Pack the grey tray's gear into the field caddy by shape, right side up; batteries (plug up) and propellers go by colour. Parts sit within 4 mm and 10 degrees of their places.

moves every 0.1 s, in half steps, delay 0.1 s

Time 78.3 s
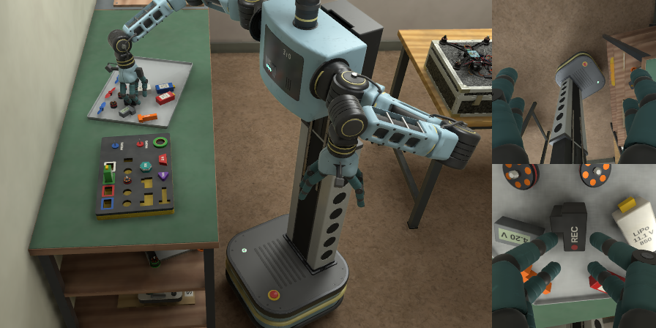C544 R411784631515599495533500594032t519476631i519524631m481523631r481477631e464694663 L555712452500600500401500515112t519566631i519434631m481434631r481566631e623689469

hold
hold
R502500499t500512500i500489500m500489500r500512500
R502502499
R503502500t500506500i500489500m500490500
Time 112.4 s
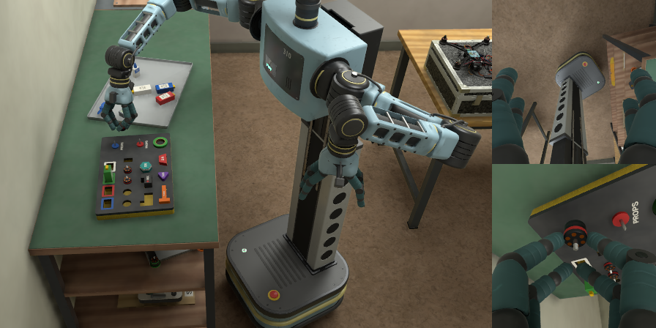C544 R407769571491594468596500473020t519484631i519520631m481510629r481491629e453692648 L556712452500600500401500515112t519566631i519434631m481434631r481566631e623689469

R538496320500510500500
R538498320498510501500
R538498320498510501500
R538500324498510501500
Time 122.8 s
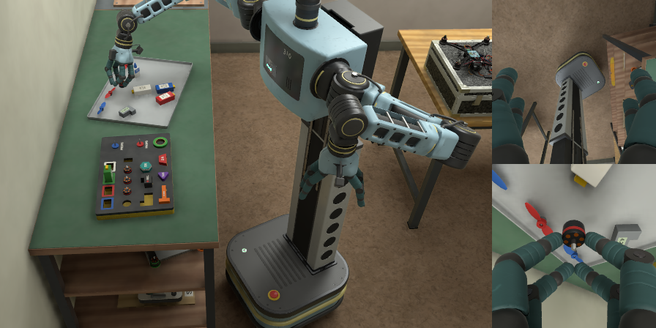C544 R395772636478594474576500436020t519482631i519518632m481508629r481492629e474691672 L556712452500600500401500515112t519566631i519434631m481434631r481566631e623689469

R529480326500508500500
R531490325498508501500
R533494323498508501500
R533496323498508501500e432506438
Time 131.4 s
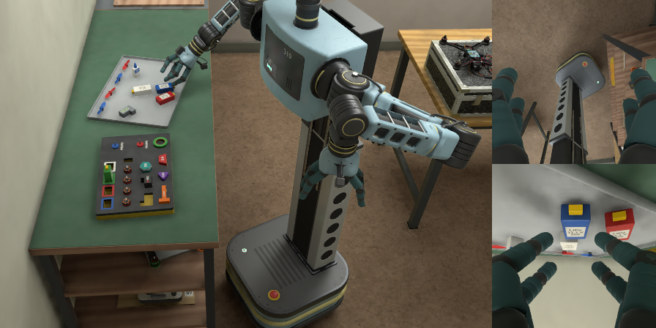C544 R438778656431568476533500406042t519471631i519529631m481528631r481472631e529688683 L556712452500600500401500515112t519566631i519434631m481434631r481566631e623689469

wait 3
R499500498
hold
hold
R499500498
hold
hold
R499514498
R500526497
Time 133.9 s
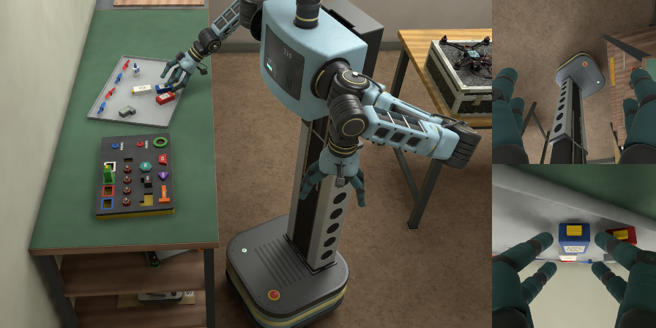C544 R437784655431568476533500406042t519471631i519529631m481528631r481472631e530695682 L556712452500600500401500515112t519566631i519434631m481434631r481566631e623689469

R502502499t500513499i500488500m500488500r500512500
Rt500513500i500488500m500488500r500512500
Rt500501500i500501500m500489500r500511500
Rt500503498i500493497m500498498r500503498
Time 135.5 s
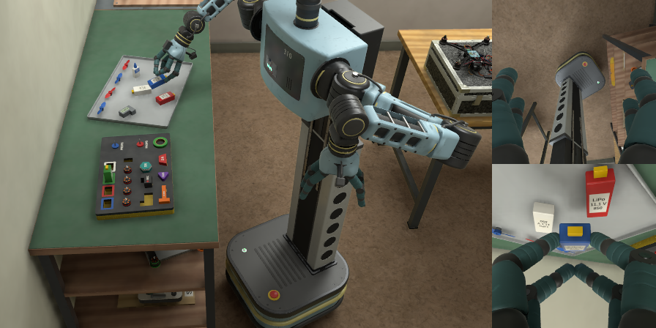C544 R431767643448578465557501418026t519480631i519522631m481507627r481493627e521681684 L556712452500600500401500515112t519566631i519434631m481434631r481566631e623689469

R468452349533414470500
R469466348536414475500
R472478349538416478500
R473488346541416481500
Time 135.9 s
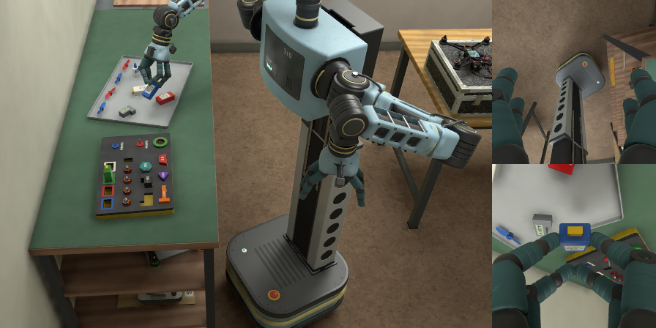C544 R427760620479591464587501450026t519480631i519522631m481507627r481493627e500683683 L556712452500600500401500515112t519566631i519434631m481434631r481566631e623689469

R476492346542416487500
R477494345543416492500
R480496343545416498500
R482496342546416502500e353538339
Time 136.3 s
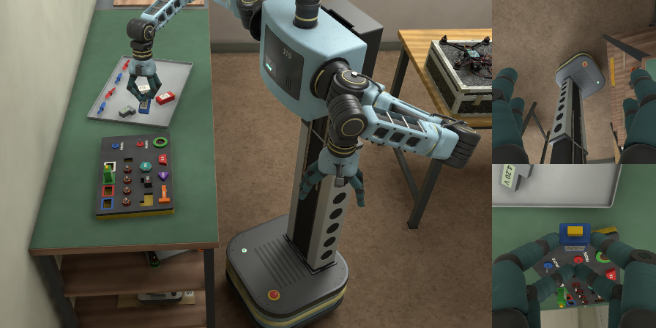C544 R424759597498598480600500492026t519480631i519522631m481507627r481493627e472690671 L555712452500600500401500515112t519566631i519434631m481434631r481566631e623689469

R485496342545416508500e374524327
R485496342544416513500
R486496344543416519500
R487498345540414523500e441494312
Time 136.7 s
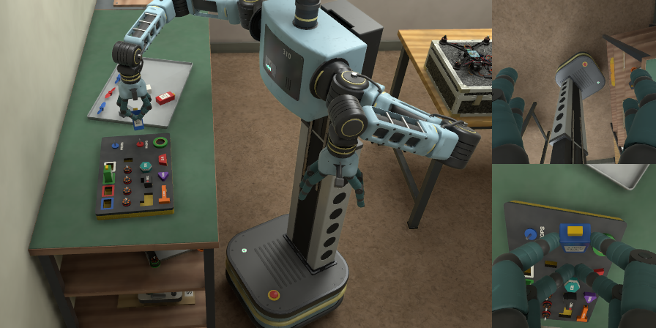C544 R421759574499600503593500536026t519480631i519522631m481507627r481493627e452695646 L555712452500600500401500515112t519566631i519434631m481434631r481566631e623689469

R488498347537414528500e461486312
R488498347535414532500
R488498347530416535500
R488498350526416538500
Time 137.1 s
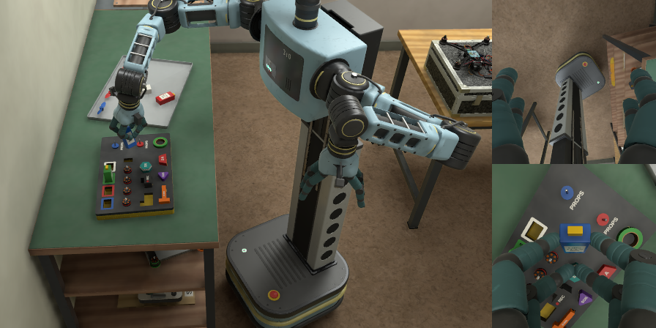C544 R418759551481596519569500572026t519480631i519522631m481507627r481493627e445694618 L556713452500600500401500515112t519566631i519434631m481434631r481566631e623689469

R488500350521414541500
R487504353518414543500
R486512354512414545500
R486524361508418546500
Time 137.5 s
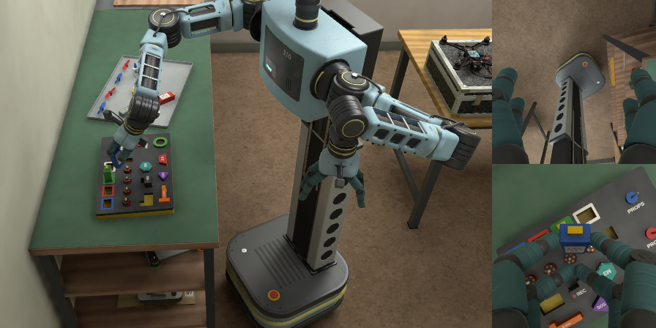C544 R416759528454587516532499595026t519480631i519522631m481507627r481493627e447693596 L556713451500600500401500515112t519566631i519434631m481434631r481566631e623689469

R489542376503424542500
R491556399500438534500
R495558433499456523500
R496552463498472514500
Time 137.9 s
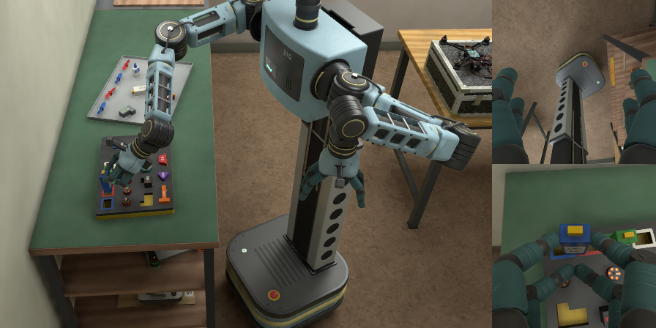C544 R414765509435576498495499600026t519480631i519522631m481507627r481493627e453696584 L556713451500600500401500515112t519566631i519434631m481434631r481566631e623689469

R500538486
R500526497
hold
hold
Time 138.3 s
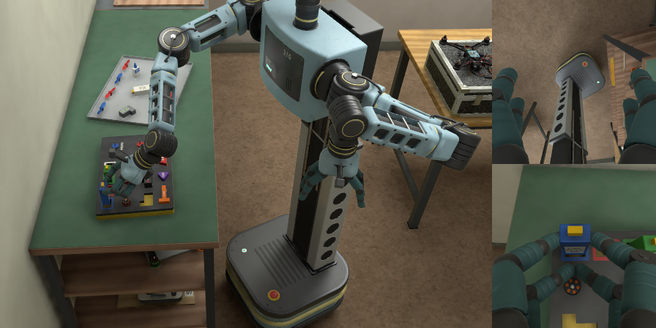C544 R413771506432573491487500599026t519480631i519523631m481507627r481493627e455700581 L556713452500600500401500515112t519566631i519434631m481434631r481566631e623689469

hold
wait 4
R503498505
hold
hold
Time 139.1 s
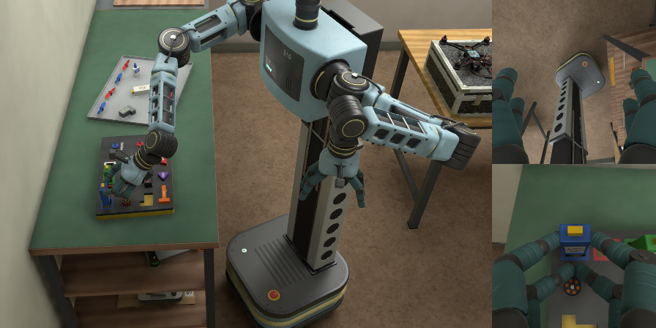C544 R413771506432573491486500599026t519480631i519523631m481507627r481493627e455700581 L556713452500600500401500515112t519566631i519434631m481434631r481566631e623689469

hold
R501498504
hold
R501502502501500502500
R501506502
R501510502
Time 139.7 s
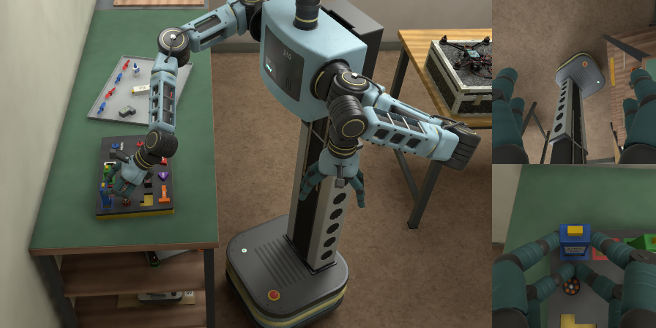C544 R413771506432573491486500599026t519480631i519523631m481507627r481493627e455700581 L556713452500600500401500515112t519566631i519434631m481434631r481566631e623689469

R501512502
R501514502
R502514503
R502516503
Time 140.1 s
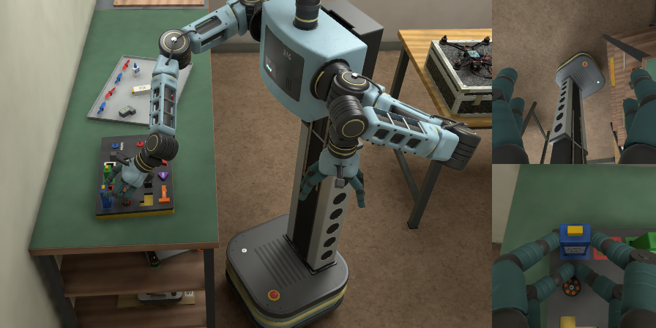C544 R413773506432572491487499599026t519480631i519523631m481507627r481493627e456701580 L556713451500600500401500515112t519566631i519434631m481434631r481566631e623689469

R502514503
R500514503
R500514503
R502514503
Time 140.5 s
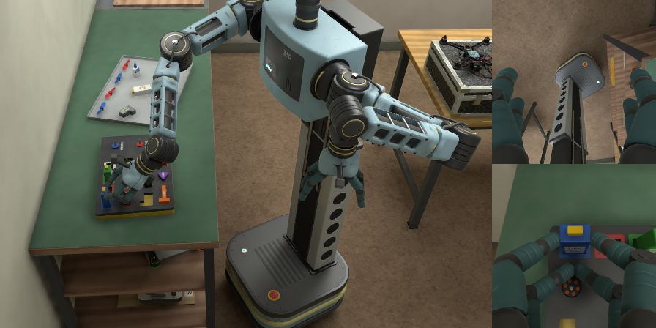C544 R413776506432572491487499599026t519480631i519523631m481507627r481493627e456703580 L556713452500600500401500515112t519566631i519434631m481434631r481566631e623689469

R502512503
hold
hold
hold
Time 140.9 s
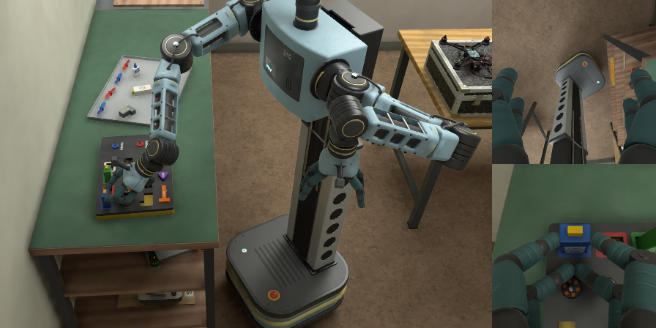C544 R413778506432572491487499599026t519480631i519523631m481507627r481493627e457704579 L556713451500600500401500515112t519566631i519434631m481434631r481566631e623689469

hold
R501500502t500507498i500489497m500499500
Rt500501500i500498500m500499500r500501500
Rt500498500i500502500m500502500r500498500
R501496504t500496500i500503500m500504500r500496500
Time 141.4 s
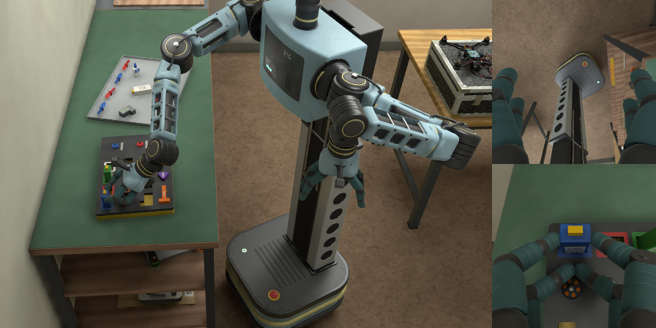C544 R413778506432572491486499599028t519479631i519524632m481508627r481493627e457704579 L556713452500600500401500515112t519566631i519434631m481434631r481566631e623689469

R501478504t500493499i500507499m500511501r500488501
R500456507t500494500m500514503r500485503
R499436520499496496500t500497500i500501499m500513503r500486503
R498428546502492489500i500498500m500510503r500490503
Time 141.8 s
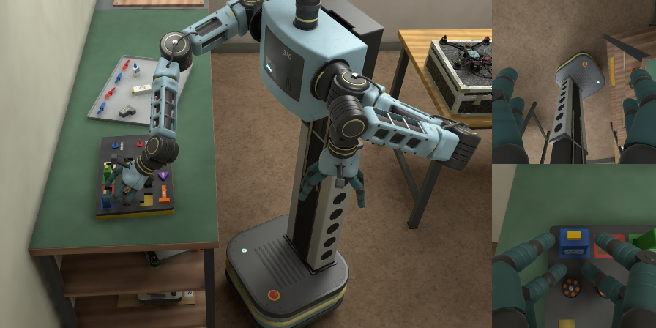C544 R413775506432572491486499599041t519472631i519530631m481518629r481482629e456703580 L556713451500600500401500515112t519566631i519434631m481434631r481566631e623689469

R491442589504484478500t500501500
R490462632508476465500
R487480663509472457500m500502500r500498500
R487490677513468452500
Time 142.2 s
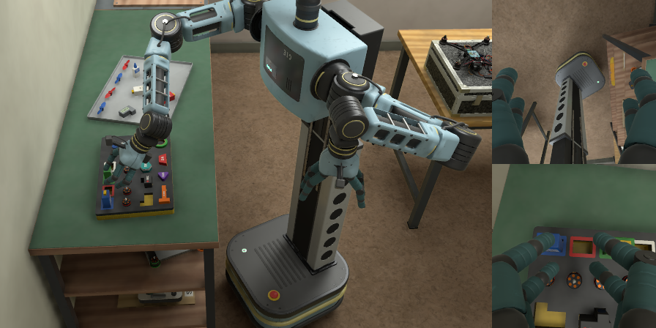C544 R412767518441580488478499598038t519473631i519527631m481526631r481474631e449695593 L556713451500600500401500515112t519566631i519434631m481434631r481566631e623689469

R488494682514468451500m500501500r500499500
R489496683516466450500e504470663
R488496682519466450500
R486498683520466452500
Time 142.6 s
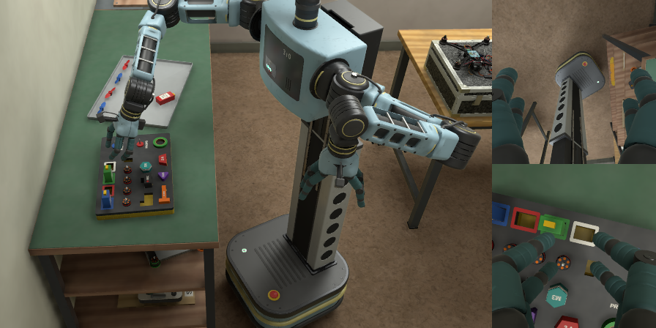C544 R410767545464592487462498592038t519473631i519527631m481527631r481473631e445690620 L556712452500600500401500515112t519566631i519434631m481434631r481566631e623689469

R486498683523466452500
R486498683524468454500
R488498682527466454500
R488498682528466456500
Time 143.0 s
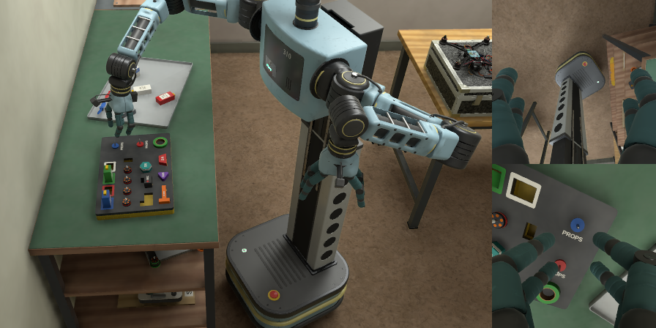C544 R408767572489599494446499584038t519473631i519527631m481527631r481473631e448688638 L556712452500600500401500515112t519566631i519434631m481434631r481566631e623689469

R488502682531466457500
R488508679532466458500
R489524673534468462500
R492540659532470465500e495512493
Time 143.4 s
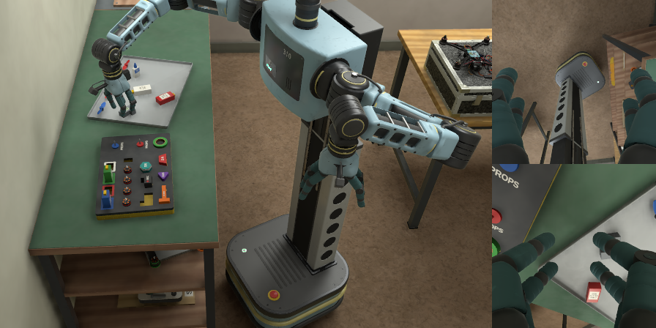C544 R406767599510599509432500573038t519473631i519527631m481527631r481473631e451689646 L556712452500600500401500515112t519566631i519434631m481434631r481566631e623689469

R493556627526476474500
R496564593521482481500
R497556556
R499544530
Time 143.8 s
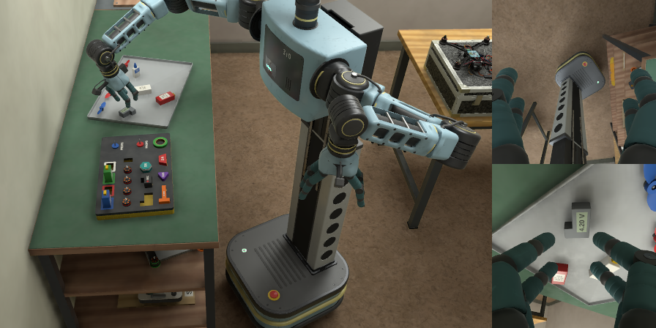C544 R405775618521595524423501564038t519473631i519527631m481527631r481473631e451691645 L556712452500600500401500515112t519566631i519434631m481434631r481566631e623689469

R500526514
hold
R502506503501500502500
hold
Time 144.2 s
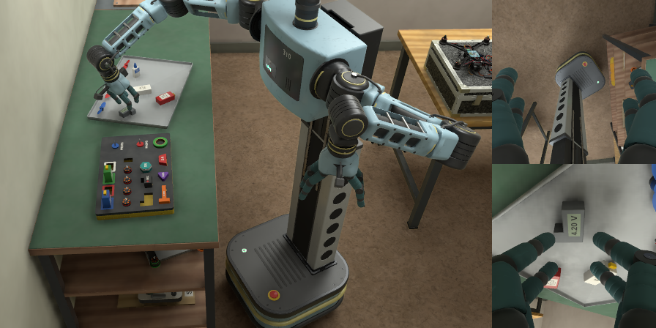C544 R405780620522594526422501563038t519473631i519527631m481527631r481473631e450693643 L556712452500600500401500515112t519566631i519434631m481434631r481566631e623689469

hold
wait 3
R502498499
hold
hold
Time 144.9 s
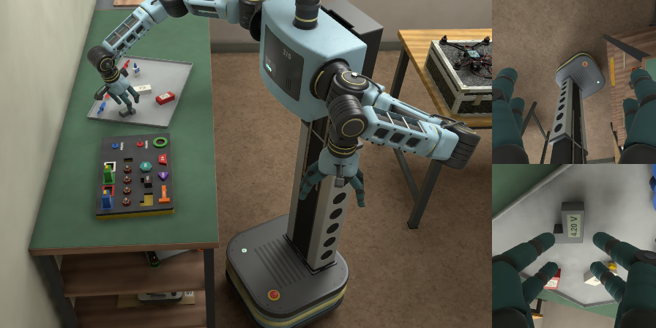C544 R405780620522594526423500563038t519473631i519527631m481527631r481473631e450693643 L556712452500600500401500515112t519566631i519434631m481434631r481566631e623689469

R502510499
R503522500500498500500
R503530500
R503528500
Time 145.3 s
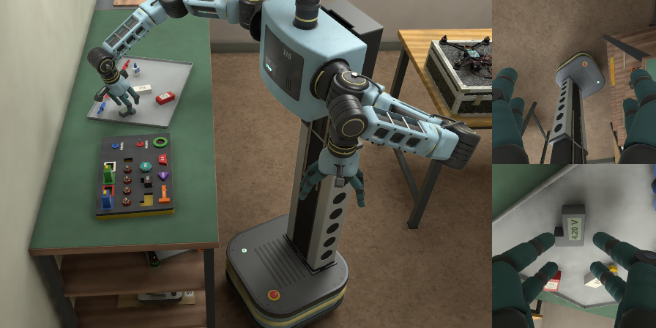C544 R405782620522594527422500563038t519473631i519527631m481527631r481473631e450694642 L556712452500600500401500515112t519566631i519434631m481434631r481566631e623689469

R501520502
R501510502501500502500
hold
hold
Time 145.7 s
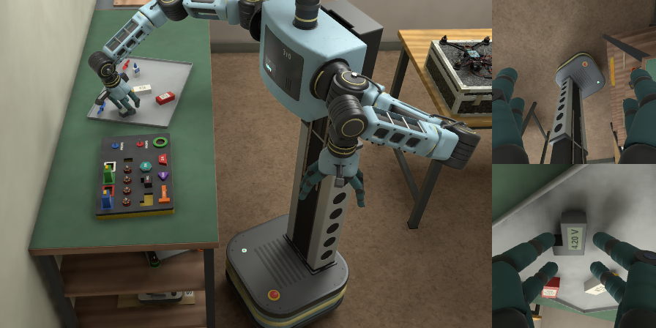C544 R405785620521594527422500563038t519473631i519527631m481527631r481473631e450696641 L556712452500600500401500515112t519566631i519434631m481434631r481566631e623689469

hold
R503500500t500506500i500494500m500494500r500505500
R503502500t500512500i500488500m500488500r500511500
Rt500512500i500488500m500488500r500512500
Rt500510500i500489500m500489500r500511500
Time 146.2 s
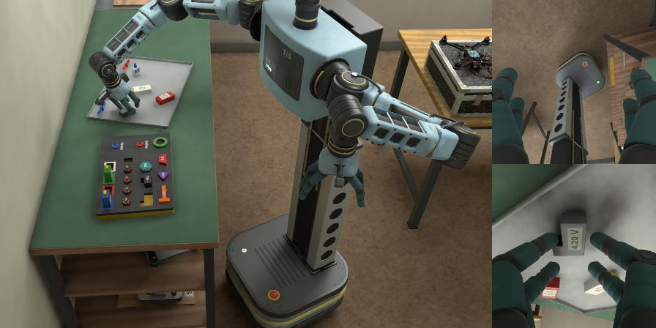C544 R405785620521594527422499563027t519479631i519522631m481522631r481477631e450696641 L556712452500600500401500515112t519566631i519434631m481434631r481566631e623689469

Rt500501499i500496498m500498499r500502499
R501498502t500504497i500491496m500496497r500504497
R502482499500502500500t500507496i500486494m500493496r500507496
R504462492500506500500i500488495
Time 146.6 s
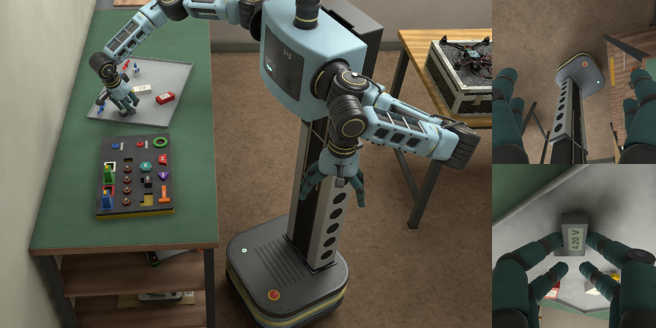C544 R405785620521594527422499563021t519482631i519519631m481513630r481486630e450696641 L556712452500600500401500515112t519566631i519434631m481434631r481566631e623689469

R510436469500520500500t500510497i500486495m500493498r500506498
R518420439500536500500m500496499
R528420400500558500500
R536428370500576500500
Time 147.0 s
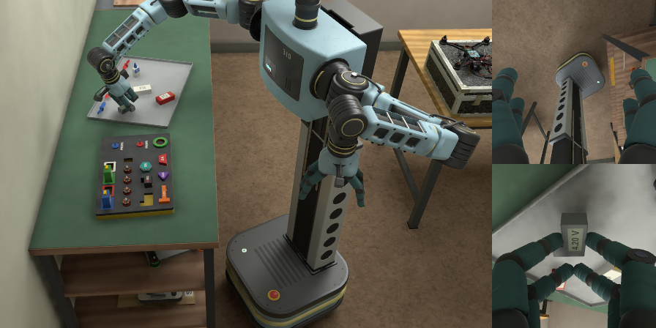C544 R406778617523594525427499568019t519483631i519518631m481506627r481492627e450693642 L556712452500600500401500515112t519566631i519434631m481434631r481566631e623689469

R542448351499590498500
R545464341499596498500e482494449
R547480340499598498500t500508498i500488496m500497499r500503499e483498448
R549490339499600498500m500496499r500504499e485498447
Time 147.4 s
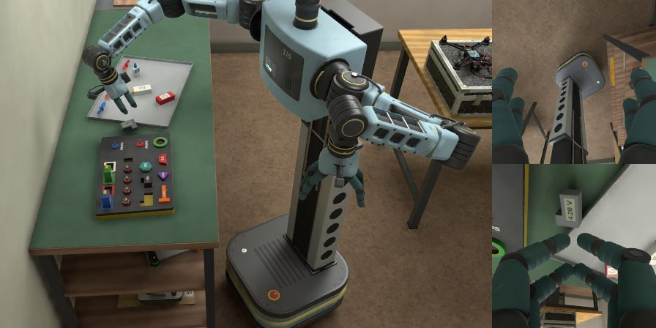C544 R411769596531594514461499592002t519490628i519508628m481506627r481492627e448691637 L556712452500600500401500515112t519566631i519434631m481434631r481566631e623689469

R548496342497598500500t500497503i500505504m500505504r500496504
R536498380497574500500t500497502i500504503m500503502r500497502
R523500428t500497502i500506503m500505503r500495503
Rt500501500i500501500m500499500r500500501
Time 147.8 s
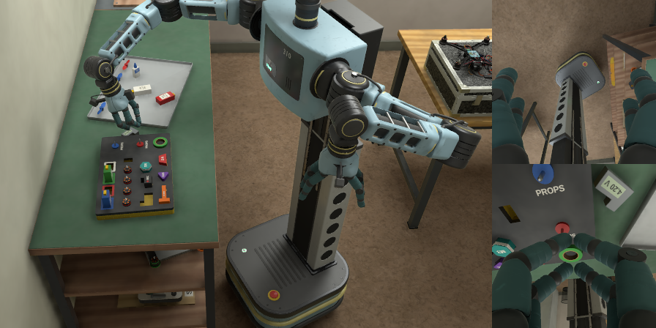C544 R419768572534594498509499600003t519490630i519509629m481509630r481490630e446691630 L556712452500600500401500515112t519566631i519434631m481434631r481566631e623688469

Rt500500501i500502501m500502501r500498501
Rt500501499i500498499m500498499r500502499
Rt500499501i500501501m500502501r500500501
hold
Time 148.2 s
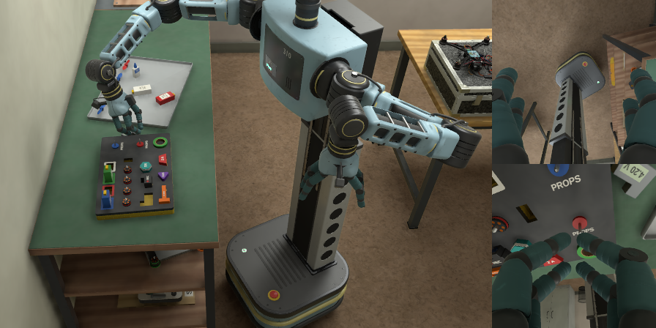C544 R420768568534594494518500598004t519490630i519510630m481509630r481489630e446691629 L556712452500600500401500515112t519566631i519434631m481434631r481566631e623688469

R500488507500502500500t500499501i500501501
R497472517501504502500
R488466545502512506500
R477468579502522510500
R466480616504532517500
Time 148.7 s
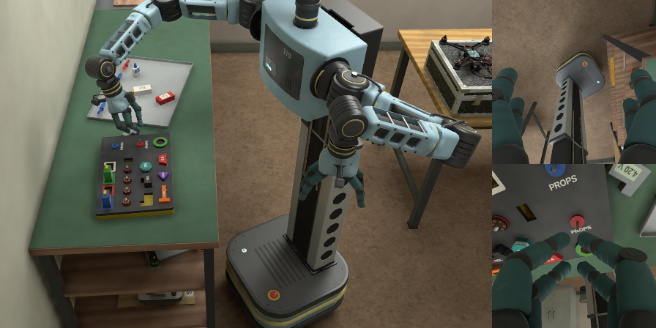C544 R419765570533594494519500598006t519489631i519511631m481511631r481489632e446690631 L556713452500600500401500515112t519566631i519434631m481434631r481566631e623688469

R458488642507540520500
R456496653507542520500
R456500650508542519500
R463508626509534516500
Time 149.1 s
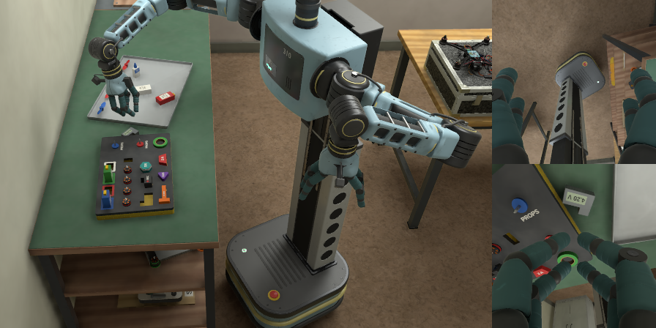C544 R413762588522597491537500593006t519489631i519511631m481511631r481489632e451688646 L556712452500600500401500515112t519566631i519434631m481434631r481566631e623688469

R473518594508526511500
R484520557
hold
hold
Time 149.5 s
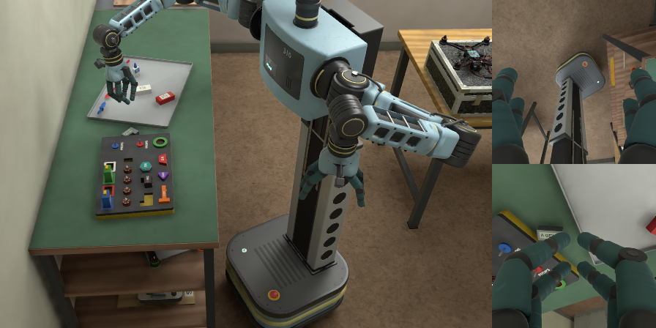C544 R407764605514599491551500586006t519489631i519511631m481511631r481489632e457688655 L556712452500600500401500515112t519566631i519434631m481434631r481566631e623688469

R501502504501502502500
hold
hold
R514488510499504498500t500498500i500502500m500502500r500498500
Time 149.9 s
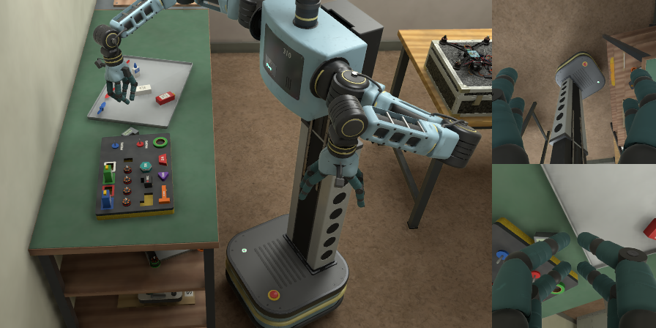C544 R407766606513599492553500585006t519489631i519511631m481511631r481489632e457688656 L556712452500600500401500515112t519566631i519434631m481434631r481566631e623688469

R529478521497508495500t500491500i500509500m500509500r500491500
R561478542494516492500
R591484563491524487500
R619496583486534483500
